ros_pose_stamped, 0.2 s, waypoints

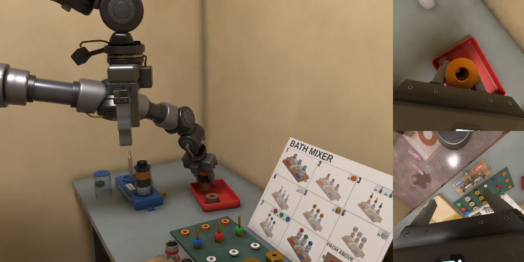R 525 -50 426, 0 0 -100, 0 100 0, 110. L 690 581 58, 23 40 -89, 87 -50 0, 44. Base. Camera 630 -770 623, 2 96 -27, 100 -3 -2
right_pose: {position: {x: 0.5248, y: -0.0498, z: 0.4264}, orientation: {x: 0.000, y: -1.000, z: 0.000, w: 0.000}}
right_gripper: {position: 0.1100}
left_pose: {position: {x: 0.6900, y: 0.5815, z: 0.0578}, orientation: {x: -0.842, y: -0.485, z: -0.203, w: 0.118}}
left_gripper: {position: 0.0442}
base: {forward: 0.0000, left: 0.0000, turn_left: 0.000}

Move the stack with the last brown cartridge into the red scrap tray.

right_pose: {position: {x: 0.5246, y: -0.0498, z: 0.4267}, orientation: {x: 0.000, y: -1.000, z: 0.000, w: 0.000}}
left_pose: {position: {x: 0.6903, y: 0.5818, z: 0.0398}, orientation: {x: -0.842, y: -0.485, z: -0.205, w: 0.117}}
left_gripper: {position: 0.0382}
base: {forward: -0.0001, left: 0.0000, turn_left: 0.000}
